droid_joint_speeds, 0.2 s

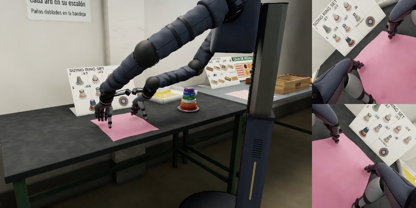R joints 28 -3 -64 66 -13 -84 91, 495 26 32, -2 -2 -100, 87 -49 -1, 96, tips 15 -12 123, 21 106 124, 4 106 125, -13 107 122, -27 101 104. L joints 54 30 -89 55 93 -24 -32, 608 175 33, 1 2 -100, -70 72 1, 96, tips 15 12 123, 21 -105 125, 4 -106 125, -13 -107 122, -27 -101 104. Torso joints 870. Base. Camera 16 1132 453, 31 -91 -28, -94 -33 1

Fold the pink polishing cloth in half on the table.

[0.10, -0.02, -0.27, -0.25, 0.11, 0.12, 0.25, 0.00, 0.000, 0.000, 0.000, 0.000, 0.000, 0.000, 0.000, 0.000, 0.000, 0.000, 0.000, 0.000, 0.000, 0.000, 0.000, -0.13, -0.11, 0.11, -0.23, 0.17, 0.04, -0.32, 0.00, 0.000, 0.000, 0.000, 0.000, 0.000, 0.000, 0.000, 0.000, 0.000, 0.000, 0.000, 0.000, 0.000, 0.000, 0.000, -0.002, 0.000, 0.000, 0.00]
